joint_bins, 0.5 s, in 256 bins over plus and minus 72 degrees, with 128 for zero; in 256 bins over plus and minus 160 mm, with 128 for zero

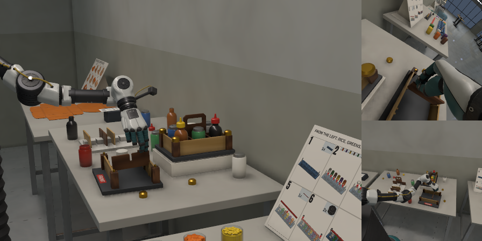R joints 22 52 49 9 -78 93, 325 -777 970, 11 -6 -99, -44 -90 0, 0, tips 15 40 124, 23 48 125, 6 49 124, -10 41 62, -19 34 61. Torso joints 457. Base. Camera -710 -1990 1431, 69 69 -23, 70 -71 -2

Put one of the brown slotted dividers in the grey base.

127 130 132 130 125 128 0 128 128 128 128 128 128 128 128 128 128 128 128 128 128 128 128 128 128 128
